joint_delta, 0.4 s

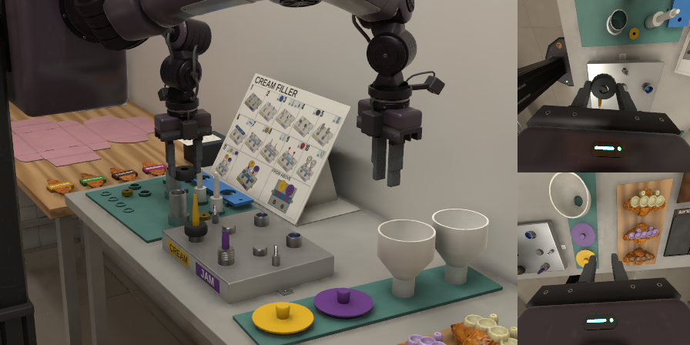R joints 121 60 -133 100 -72 12 126, 475 -360 1145, 0 0 -100, 1 -100 0, 28. L joints 82 44 -108 121 -73 -17 71, 342 148 1030, 0 0 -100, 100 -9 0, 46. Torso joints 935. Base. Camera -366 -1400 1613, 47 82 -33, 87 -50 -1

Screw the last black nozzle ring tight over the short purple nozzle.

R503501500501497501500500 L577301473461512577998490 T498 B500500500
